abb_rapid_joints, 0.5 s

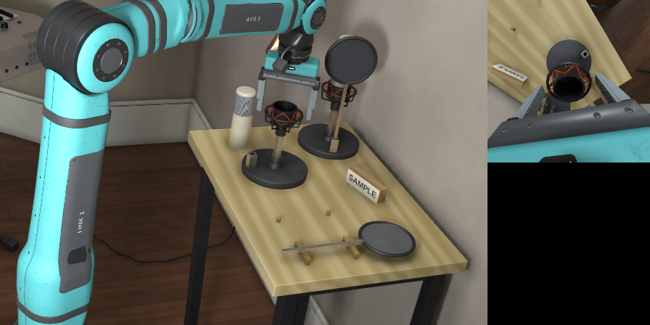R joints -37 1 99 0 80 -32, 546 359 159, 0 0 -100, -93 36 0, 97. Camera 50 -1130 944, 23 83 -51, 97 -20 12
MoveAbsJ [-36.6,0.7,99.1,-0.2,80.0,-32.3], vmax, fine, tool0;
g_MoveTo 97.4;

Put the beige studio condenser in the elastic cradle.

MoveAbsJ [-42.1,4.3,92.5,0.2,83.1,-71.7], vmax, fine, tool0;
